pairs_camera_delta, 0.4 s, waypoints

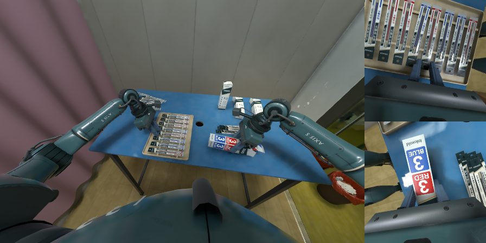R 212 99 510, -37 65 67, 25 -62 74, 42. L -124 49 598, 41 70 59, -15 69 -71, 22. Base. Camera 473, 0 -72 -70

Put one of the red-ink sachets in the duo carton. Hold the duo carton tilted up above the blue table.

R: position x=-18 y=-13 z=-17 rotation rx=-13.9 ry=+12.6 rz=+23.4 grip=-1 | L: position x=+0 y=+0 z=+0 grip=-2 | base forward=+0 left=+0 turn_left=+0.0
